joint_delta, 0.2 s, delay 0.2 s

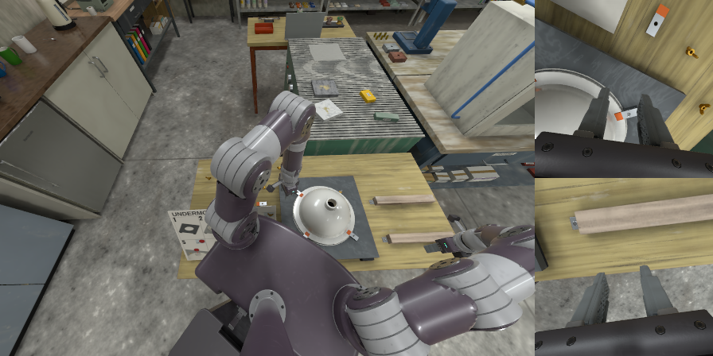R joints 34 71 0 72 0 37 105, 480 -470 154, 0 0 -100, 65 -76 0, 42. L joints -4 23 50 102 5 4 -38, 341 165 172, 0 -1 -100, 60 80 -1, 38. Torso joints 919. Base. Head 34 60. Camera -2 36 940, 41 28 -87, 56 -83 0

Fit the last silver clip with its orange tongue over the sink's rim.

R500509478513500500500500 L660562600433443404286500 T498 B500500500 E500500
